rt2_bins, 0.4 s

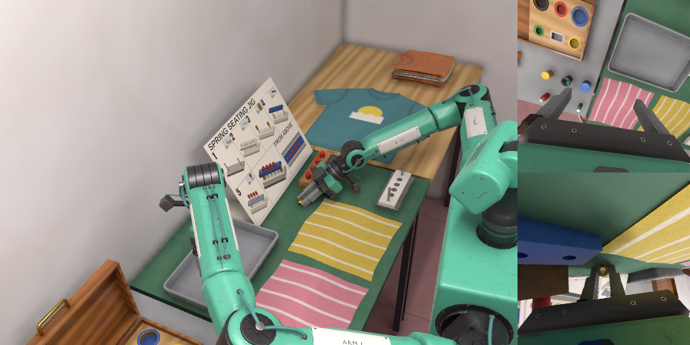R 566 -395 15, 64 45 -62, -58 81 0, 18. L 624 99 259, 0 0 -100, 0 -100 0, 110. Base. Camera 171 901 1200, 30 -73 -62, -94 -33 -6

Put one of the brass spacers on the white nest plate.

0 128 128 156 128 128 128 255 128 128 128 128 128 128 0 128 128 128
